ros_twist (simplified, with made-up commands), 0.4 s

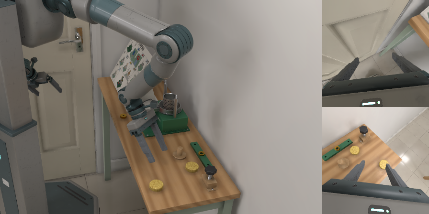R 125 -605 119, 4 -54 -84, -100 -7 0, 80. L 317 284 -11, 58 6 -81, 47 -84 27, 128. Base. Camera -865 -1281 1059, 71 48 -52, 59 -81 5

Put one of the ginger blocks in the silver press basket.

right_twist: {linear: {x: -0.087, y: -0.049, z: -0.123}, angular: {x: 0.00, y: 0.00, z: 0.00}}
right_gripper: {position: 0.080}
left_twist: {linear: {x: -0.001, y: 0.000, z: 0.000}, angular: {x: 0.00, y: 0.00, z: 0.00}}
left_gripper: {position: 0.128}
cmd_vel: {linear: {x: 0.000, y: 0.000}, angular: {z: 0.000}}
